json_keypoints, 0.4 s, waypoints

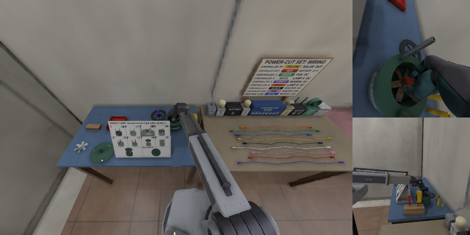R 661 391 86, 12 -18 -98, 40 91 -11, 3, tips 16 31 121, 15 66 123, 7 32 77, -8 29 69, -16 30 60. Base. Camera 29 192 893, 62 17 -77, 27 -96 0
{"arm": {"points": [646.5, 412.4, 203.4, 656.3, 380.8, 87.5, 665.5, 402.0, 84.8], "thumb": [15.7, 30.6, 121.4], "index": [15.4, 65.5, 122.7], "middle": [7.1, 32.4, 76.6], "ring": [-7.8, 28.7, 68.8], "little": [-16.3, 30.0, 59.8]}, "base": [0.0, 0.0, 0.000]}

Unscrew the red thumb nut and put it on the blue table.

{"arm": {"points": [636.9, 394.5, 203.2, 665.0, 382.8, 86.7, 656.5, 400.7, 84.6], "thumb": [15.6, 41.4, 118.6], "index": [17.3, 54.4, 120.6], "middle": [7.0, 31.8, 72.5], "ring": [-7.7, 28.0, 64.9], "little": [-16.3, 30.0, 58.2]}, "base": [0.0, -0.1, 0.000]}
